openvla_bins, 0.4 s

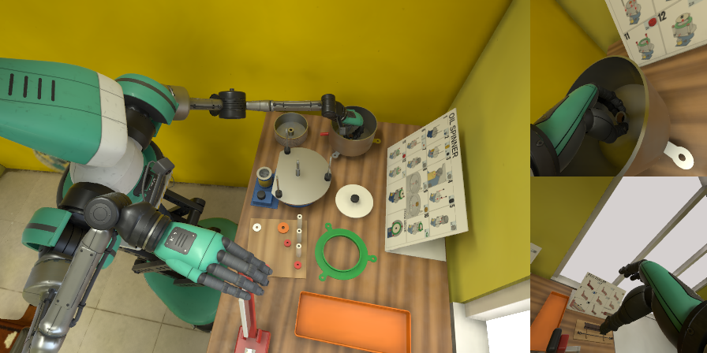R -46 152 563, 53 58 62, 76 1 -65, 96, tips 15 -12 123, 21 106 124, 4 106 125, -13 107 122, -28 104 102. L 337 -160 1315, 8 50 86, -96 26 -6, 17, tips 16 -30 124, 24 -62 125, 6 -61 125, -10 -42 56, -22 -42 51. Base. Camera 1129, -8 -50 -86

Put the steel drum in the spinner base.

128 128 128 128 128 128 255 128 128 128 128 128 128 128 128 128 128 128 128 128 128 128 120 114 95 128 128 128 7 128 128 128 128 128 128 128 128 128 128 128 128 128 128 128 128 128 128
